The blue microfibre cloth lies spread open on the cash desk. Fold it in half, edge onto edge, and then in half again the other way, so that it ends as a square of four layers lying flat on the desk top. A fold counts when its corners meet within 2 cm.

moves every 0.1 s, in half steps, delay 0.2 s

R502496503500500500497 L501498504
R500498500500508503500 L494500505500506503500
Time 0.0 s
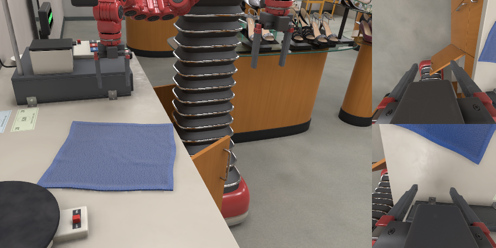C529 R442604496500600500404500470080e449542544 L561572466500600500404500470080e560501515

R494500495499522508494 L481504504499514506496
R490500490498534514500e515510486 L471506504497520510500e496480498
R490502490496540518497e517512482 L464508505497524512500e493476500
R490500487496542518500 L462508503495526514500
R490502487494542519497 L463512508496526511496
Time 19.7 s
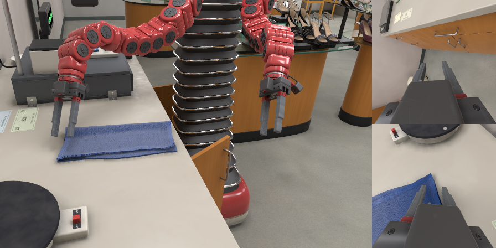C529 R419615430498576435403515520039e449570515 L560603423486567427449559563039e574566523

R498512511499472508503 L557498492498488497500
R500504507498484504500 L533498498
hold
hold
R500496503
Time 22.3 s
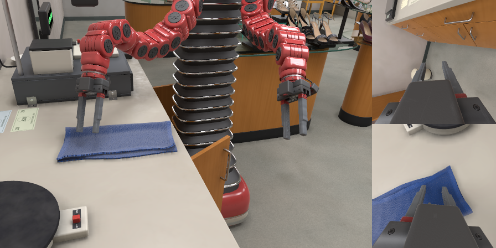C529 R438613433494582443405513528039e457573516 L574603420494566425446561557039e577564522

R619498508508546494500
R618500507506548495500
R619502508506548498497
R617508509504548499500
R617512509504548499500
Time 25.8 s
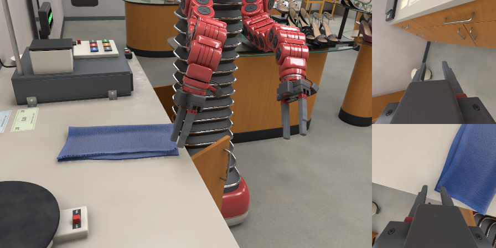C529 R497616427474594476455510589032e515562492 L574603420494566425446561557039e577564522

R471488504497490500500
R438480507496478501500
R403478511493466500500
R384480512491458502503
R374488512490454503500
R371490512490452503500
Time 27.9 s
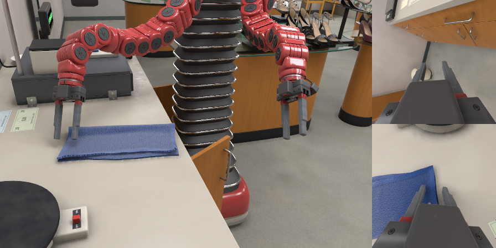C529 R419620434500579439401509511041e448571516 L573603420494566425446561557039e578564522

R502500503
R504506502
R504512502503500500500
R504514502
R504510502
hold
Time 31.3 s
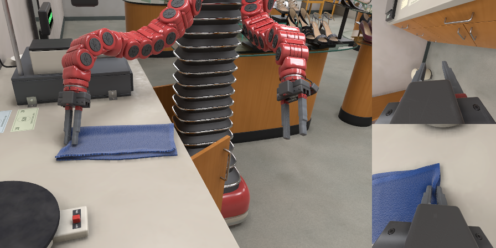C529 R423624433500580440401509512009e450574516 L574603421494566425446561557039e577564522

hold
hold
hold
R501490502499502516500
R498478501498506531500
R498464501497508542500
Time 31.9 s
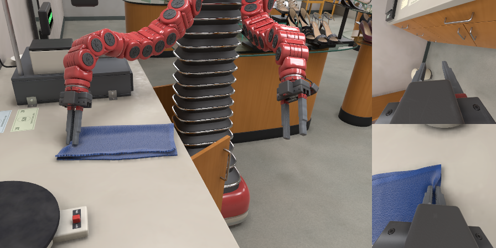C529 R424624433500579439401509512007e451575517 L574603421494566425446561557039e577564522

R498454501495510546500
R505456504495510546500
R508458504494510545500
R510468500494506532500
R506482501498502517490
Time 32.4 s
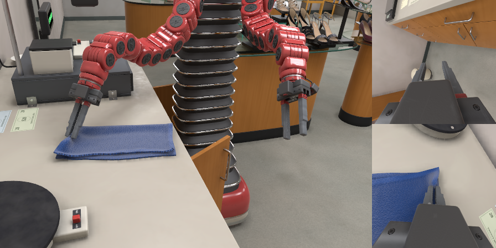C529 R423617433472574439404479518005e460580519 L574603420494566425446561557039e578564522

hold
R501494502500500503500
hold
hold
hold
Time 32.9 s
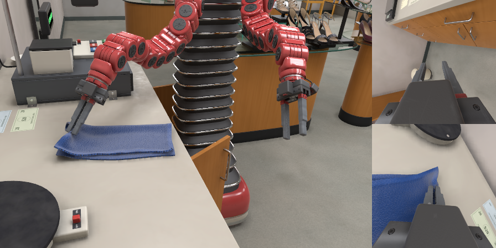C529 R424614433463569438407469520005e465582521 L573603420494566425446561557039e577564522

hold
hold
R510486503499504516500
R519474506498508531500
R532466506498510544500
R537466510498510547500
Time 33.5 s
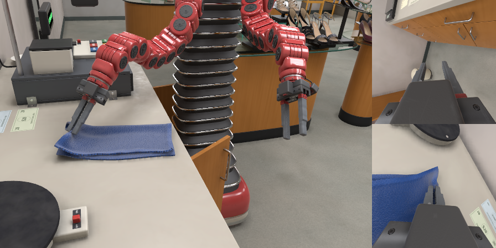C529 R424614433462569438408468521005e465583521 L573603420494566425446561557039e577564522

R546462508498510547500
R556462511499510546500
R575462513498512544500
R595462516500512540500
R610472520500510533500
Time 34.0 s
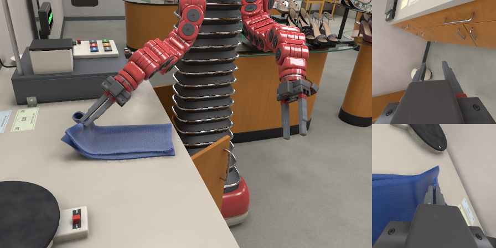C529 R434606435436550441426438527004e479588522 L573603420494566425446561557039e577564522

R614482522501508524500
R616494521501504514500
R613508520502500509500
R608520521501496504500
R600530520501494502500
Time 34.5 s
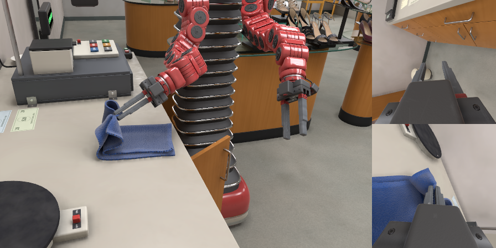C529 R458602438425536444441425531004e497592523 L574603420494566425446561557039e577564522

R590536517500490497500
R579540515501490494500
R564538512501490494500
R550534510501492494500
R530522507500494497500
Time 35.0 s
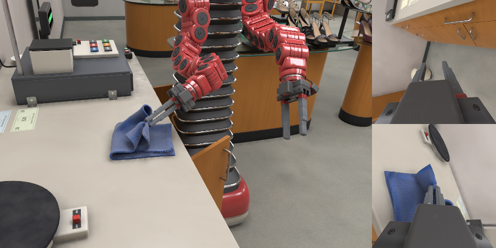C529 R478610441429536440439425527004e509598527 L574603420494566425446561557039e577564522

hold
hold
hold
hold
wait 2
R515502506500498500500
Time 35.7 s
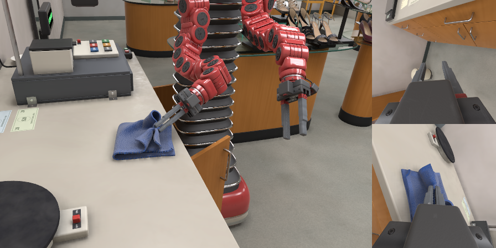C529 R483614442431538438437427525004e511600529 L574603420494566425446561557039e577564522

R527506510
R533516510
R526522508498498501524
hold
hold
R504500502500498500500
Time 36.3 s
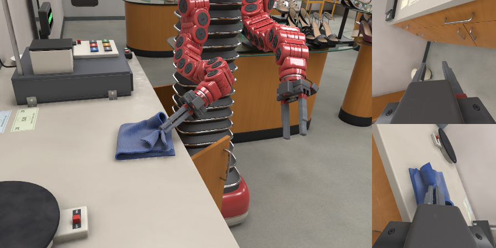C529 R487616443432538437437427524004e514602531 L574603420494566425446561557039e577564522

hold
R501498502
R501496502
R504492502
R508490504
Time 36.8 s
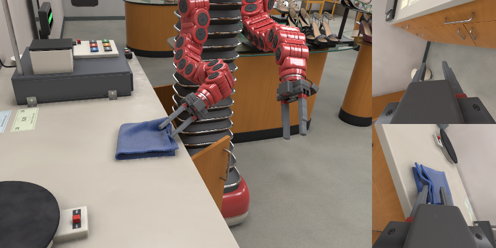C529 R488618443433537436437426524028e514602531 L574603420494566425446561557039e577564522

R525488506
R539486508
R554484512
R558480517502498496495
R548470521502494486500
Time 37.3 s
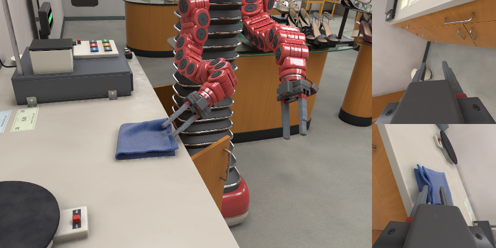C529 R491616444433537436436427524028e516602531 L574603420494566425446561557039e577564522

R532458526503490478492
R510454530503486470500
R499454528503486470500
R494464519502488479500
hold
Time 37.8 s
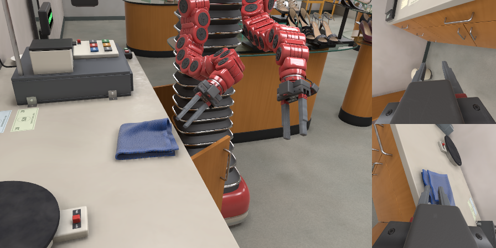C529 R500610448441545433428434519020e517599533 L574603420494566425445561557039e577564522

hold
hold
hold
hold
R477500512501502492491
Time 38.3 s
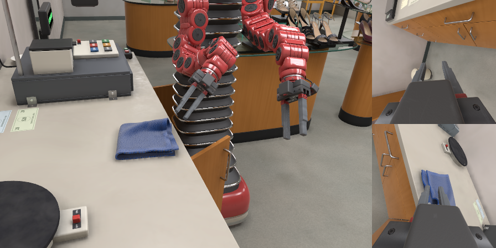C529 R499606450449551431421441515020e513597534 L574603420494566425445561557039e577564522

R451506522502502486487
R434518532503502480500
R433530538501502482500
R452542539502500486500
R472552536
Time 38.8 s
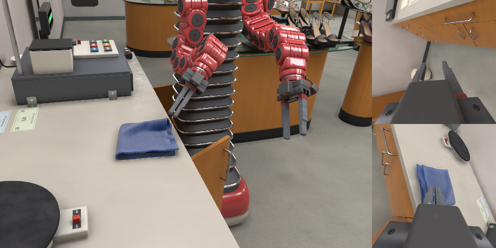C529 R492608454453556432416447515005e509597536 L574603420494566425446561557039e577564522

R487552530500500497500
R495546524
R498530517
R500508510500500500497
R504476505
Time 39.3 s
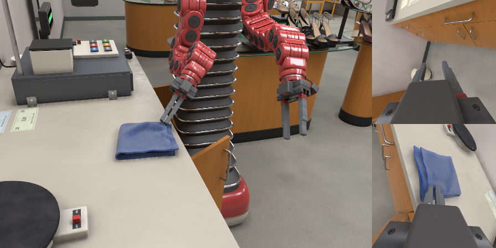C529 R486619460455559432414451515005e503603546 L574603420494566425445561557039e577564522

R508450501500500500508
R524432489500500503500e524470459
R545430476500500503525e555470446
R570436460499500506500e593472440
R588446451499502506517e621474441
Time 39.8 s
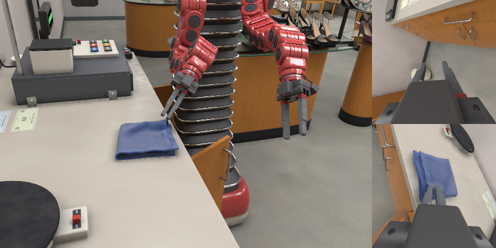C529 R487613460455558432414451514008e504601545 L574603420494566425446561557039e577564522

R601452444499502508500e636470445
R603460445499500508507e623468450
R588468454
R566474465498498504500
R536486481498500504500
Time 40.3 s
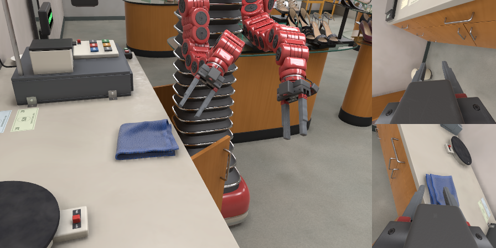C529 R507602448452556432417447515045e527595532 L574603420494566425445561557039e577564522

hold
hold
hold
hold
hold
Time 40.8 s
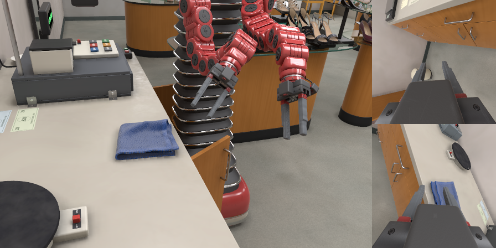C529 R513599444451554432418445516045e535592528 L574603420494566425445561557039e577564522

hold
R500498503
hold
hold
hold
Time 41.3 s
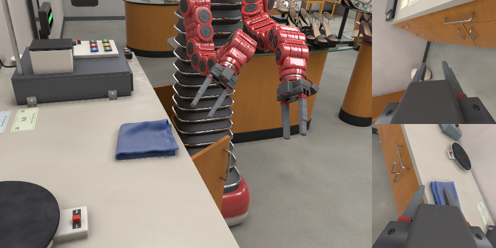C529 R513599444451554432418445515045e535592529 L574603420494566425445561557039e577564522

done
